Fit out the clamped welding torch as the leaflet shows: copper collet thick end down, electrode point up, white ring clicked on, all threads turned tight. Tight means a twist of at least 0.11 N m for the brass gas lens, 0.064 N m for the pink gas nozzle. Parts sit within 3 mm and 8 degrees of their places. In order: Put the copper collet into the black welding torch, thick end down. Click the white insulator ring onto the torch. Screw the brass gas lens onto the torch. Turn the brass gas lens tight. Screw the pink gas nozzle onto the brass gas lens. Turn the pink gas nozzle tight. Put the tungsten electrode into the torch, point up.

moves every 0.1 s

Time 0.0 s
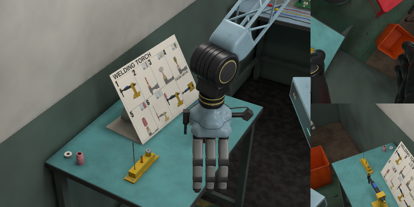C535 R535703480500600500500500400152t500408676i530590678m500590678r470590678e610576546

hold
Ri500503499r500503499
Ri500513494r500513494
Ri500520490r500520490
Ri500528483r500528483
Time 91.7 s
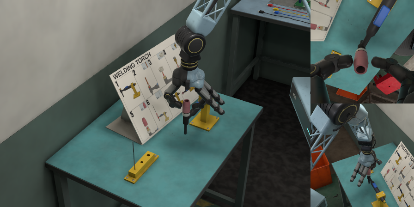C535 R530754609500600501599500490035t500470658i530625657m500528660r470625657e595591628

Rt500505500m500496500
R500499499499501500500m500495500
R500499499499503500500m500495500
R500500500500504500500t500498500m500495500
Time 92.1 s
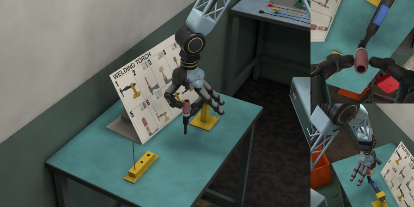C535 R529754609500600500599500487027t500473659i530625657m500523660r470625657e596591629

R500500499500506500500t500500499m500499499
R500500499500510500500t500502498i500497503m500497498r500498502
R500500500500519500500t500505498i500493506m500494497r500494505
R500500500500529500500t500506497i500493506m500493496r500491508
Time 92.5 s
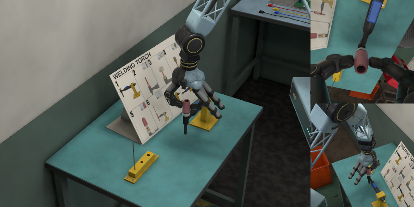C535 R529754609500600500594500465025t500473658i530621661m500521659r470621660e595591626

R500499499500539500500t500507498i500492506m500492497r500492507
R500500500500547500500i500492506m500492497r500492506
R500499500500552500500i500492506r500492506
R500499499500553500500i500492505m500492497r500494504
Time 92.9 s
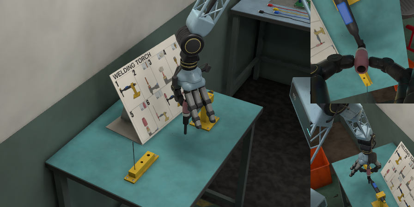C535 R529754609500600500547500412024t500474658i530612668m500521659r470609669e592588617

R500500499500552500500i500492505r500498501
R500500500500552500500i500493505
R500500500500552500500i500492505r500502499
R500500500500552500500i500495503
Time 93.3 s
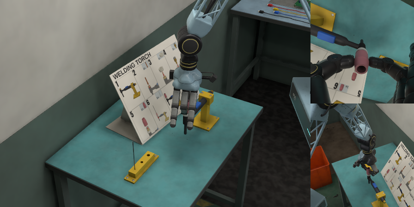C535 R529754609500600500470500405023t500474658i530602674m500521659r470604673e589586607

R500499500500552500500i500501499
R500499500500552500500i500501499
R500500500500552500500
R500500500500552500500i500497501
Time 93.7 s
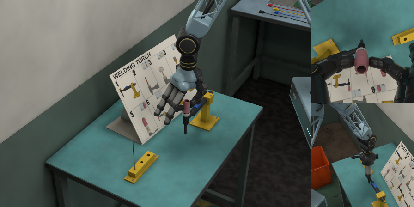C535 R529754609500600500411500455024t500474658i530602673m500521659r470607671e587585598

R500500500500552500500
R500500500500552500500i500496502
R501500500500551500500i500496502
R501500500500551500500
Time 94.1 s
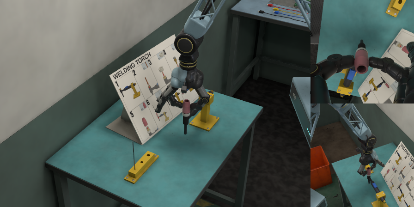C535 R529754609500600500405500531024t500474658i530598675m500521659r470607671e584585589

R501500500500552500500
R501500500500552500500
R501500500500552500500i500498501m500491496
R501500500500552500500
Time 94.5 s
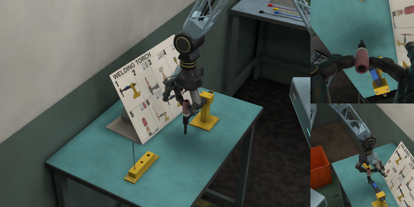C535 R529754609500600500447500585023t500474658i530597676m500521659r470607671e581586580

R501500500500552500500
R501500500500552500500
R501500500500552500500
R501500499500552500500
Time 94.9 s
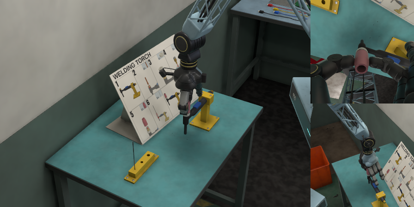C535 R529755609500600500534500594023t500474658i530595676m500521659r470607671e578588571

R501500499500552499500
R501500499500552499500
R501500499500551500500
R501500499501550500500
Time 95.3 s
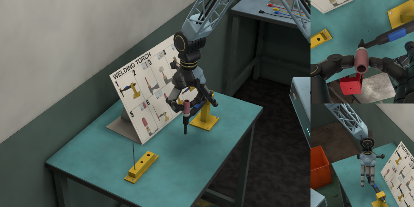C535 R529755609500600499590500543023t500474658i530595676m500521659r470607671e575591560

R501500499500549500500
R500500499500549500500e491513471
R500500500500546500500
R500500499501539500500
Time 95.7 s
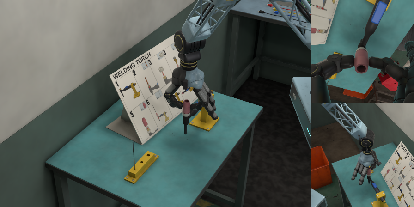C535 R529755609500600500596500473023t500474658i530595676m500521659r470607671e571597548

R501500500500530500500
R501500500500520500500
R500500500500511499500
hold
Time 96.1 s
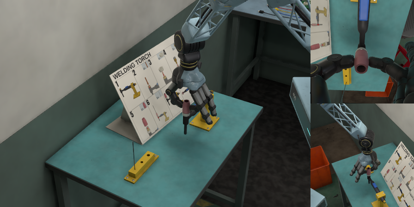C535 R529755609500600500586500449023t500474658i530595676m500521659r470607671e570600543

R501500500500500500500
hold
Rm500492497
Rt500503499m500496499
R501500500500499500500t500499500m500499500r500501500
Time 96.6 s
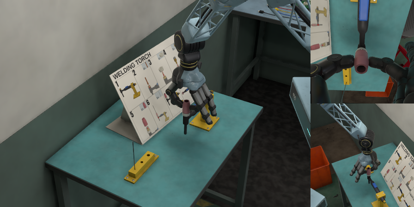C535 R529755609500600500586500449023t500474658i530595676m500521659r470607671e570600543

R501500500500498500500m500501500
R501500500500496500500t500499500
R501500501501493500500m500501500
R501500501501489500500t500499500m500502500r500499501
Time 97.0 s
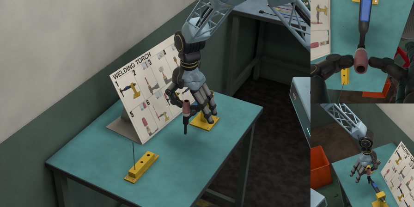C535 R530755609500600500589500454027t500472658i530595676m500522660r470607671e570599543

R500500500500481501500t500496500m500504500r500498502
R500500501500471500500t500495500r500499501
R500500501500461500500
R500499500500454500500t500499500i500505497m500502500r500504497
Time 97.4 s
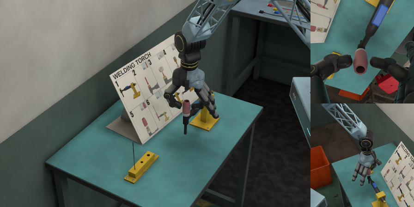C535 R530755609500600501599500486033t500469658i530595676m500525660r470606671e572595550

R500499501500452500500t500501500i500516491m500502500r500509494
R500499501500451500500t500502500i500522486m500502500r500511492
R499500500500450500500i500519488
R500500500500449500500i500514489r500505496
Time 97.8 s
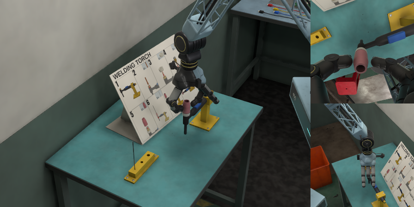C535 R530755609500600501577500564035t500469658i530615665m500528660r470615665e576591561

R500499501500449500500i500509493r500509492
R500500501500449500500r500506494
R499500500500448500500i500503497r500507494
R499500500500448500500r500504497
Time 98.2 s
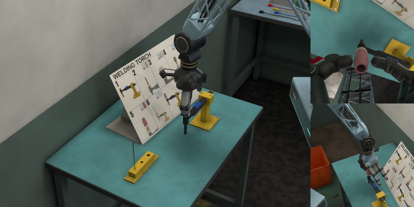C535 R529755610500600501508499600035t500469658i530624658m500528660r470622659e579588572

R500499500500449500500i500501499
R500499500500449500500
R500500500500449499500
R499500500500449499500
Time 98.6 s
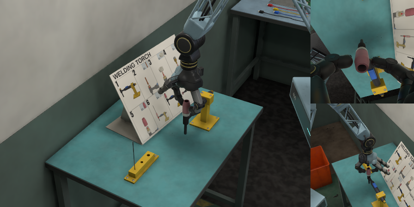C535 R529755610500600501435499576035t500469658i530625656m500528660r470624657e582586581

R499500500500448500500
R500500500499448500500
R501500499499449500500
R500500499500449500500
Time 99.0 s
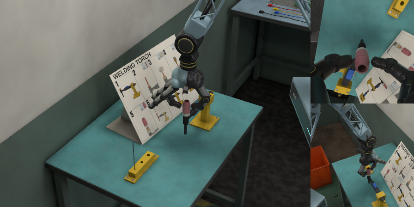C535 R529755609500600500400500508035t500469658i530625657m500528660r470624657e584585591

R500499500500449500500
R500499500500449500500
R501500500500448500500
R501501499500448500500
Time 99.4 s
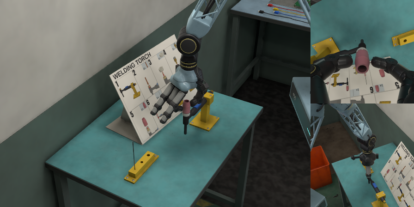C535 R529755609499600500424500434035t500469658i530625657m500528660r470624657e587585600

R501500499500449500500
R501500500500449500500
R500500500500449500500
R500500501500449500500
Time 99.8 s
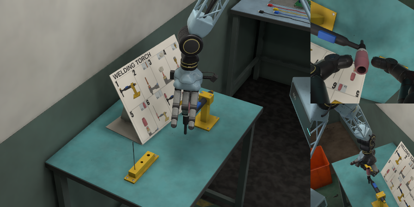C535 R529755609499600500493500400035t500469658i530625657m500528660r470624657e590586609

R500500501500448500500
R501500500500448500500
R501500500501449500500e505505519
R500501500501449500500
